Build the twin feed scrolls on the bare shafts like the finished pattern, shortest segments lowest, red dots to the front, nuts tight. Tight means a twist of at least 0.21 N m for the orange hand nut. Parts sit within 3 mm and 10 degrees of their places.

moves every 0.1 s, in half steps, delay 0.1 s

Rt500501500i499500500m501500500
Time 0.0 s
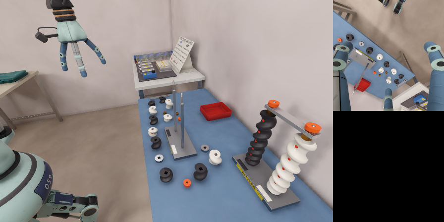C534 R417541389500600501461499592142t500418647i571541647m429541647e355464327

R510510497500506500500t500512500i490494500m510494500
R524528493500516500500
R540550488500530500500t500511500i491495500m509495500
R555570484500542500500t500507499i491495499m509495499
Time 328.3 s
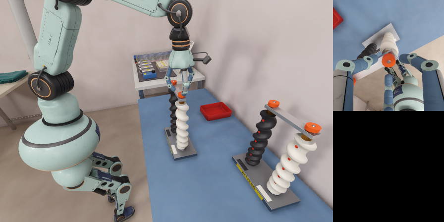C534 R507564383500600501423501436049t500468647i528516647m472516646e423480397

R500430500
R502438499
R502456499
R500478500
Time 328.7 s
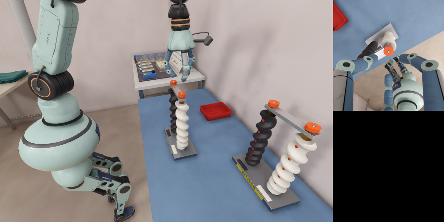C534 R507550383501600501423501436049t500468647i528516647m472516646e421479397

hold
hold
hold
hold
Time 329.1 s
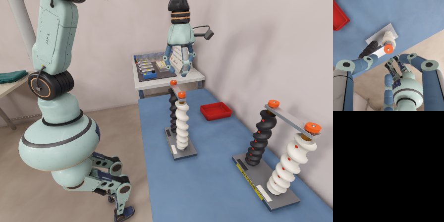C534 R507549383500600501423501436049t500468647i528516647m472516646e421479397

hold
hold
hold
hold
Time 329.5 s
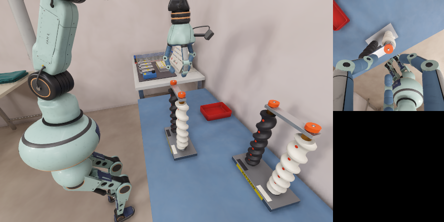C534 R507549383500600501423501436049t500468647i528516647m472516646e421479397

hold
hold
hold
hold
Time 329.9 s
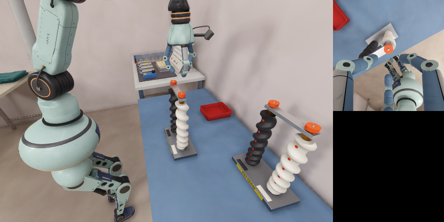C534 R507549383500600501423501436049t500468647i528516647m472516646e421479397

done
